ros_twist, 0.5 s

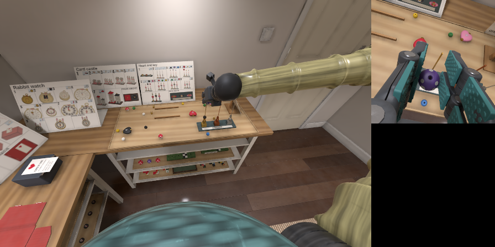R 665 -186 275, 74 2 -67, 1 -100 -1, 26. Base. Head -7 45. Camera 130 -10 651, 70 -9 -71, -12 -99 0

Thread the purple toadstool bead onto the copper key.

twist: {linear: {x: 0.051, y: -0.168, z: -0.011}, angular: {x: 0.00, y: 0.00, z: 0.00}}
gripper: {position: 0.020}
cmd_vel: {linear: {x: 0.000, y: 0.000}, angular: {z: 0.000}}
head: {pan: 0.00, tilt: 0.00}
